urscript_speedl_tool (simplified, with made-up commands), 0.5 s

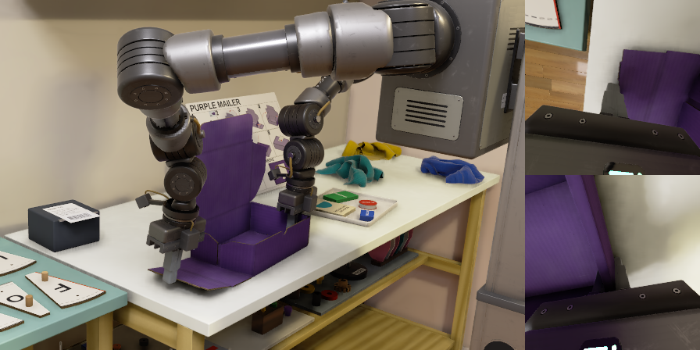R 109 574 1588, -5 100 3, 53 0 85, 9. L -147 558 1274, -12 99 8, 63 2 78, 0. Camera 1390, 2 26 97, 100 -6 0

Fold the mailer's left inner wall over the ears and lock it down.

right: speedl(in_tool([0.000, 0.000, 0.000, 0.00, 0.00, 0.00]), a=5)
right: rq_move(237)
left: speedl(in_tool([0.009, 0.038, -0.071, -0.84, 0.41, -0.48]), a=5)
left: rq_move(254)
